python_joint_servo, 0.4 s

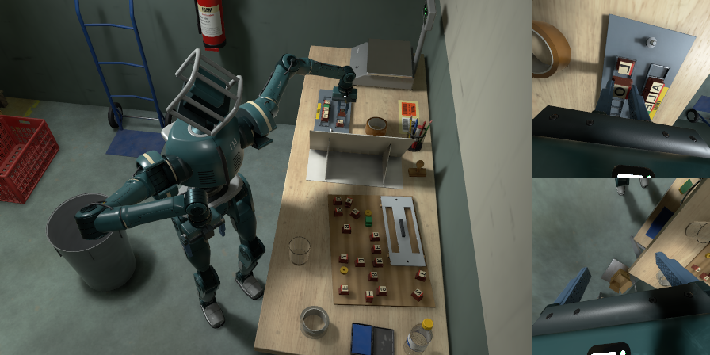R joints 131 53 -103 116 -59 98 -118, 360 -210 346, 0 0 -100, 0 100 0, 110. L joints 73 127 -107 66 113 -67 65, -20 754 99, 0 0 -100, -74 -67 0, 25. Torso joints 498. Base. Camera 1109 -495 1560, -53 37 -76, 60 80 -3
right.servo_j([2.294, 0.918, -1.803, 2.016, -1.032, 1.703, -2.059])
right.gripper.move(0.110)
left.servo_j([1.283, 2.208, -1.867, 1.149, 1.974, -1.172, 1.140])
left.gripper.move(0.025)
torso.move(0.498)
base.move(0.000, 0.000, 0.000)

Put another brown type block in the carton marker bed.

left.servo_j([1.305, 2.201, -1.901, 1.124, 1.979, -1.161, 1.135])
left.gripper.move(0.000)
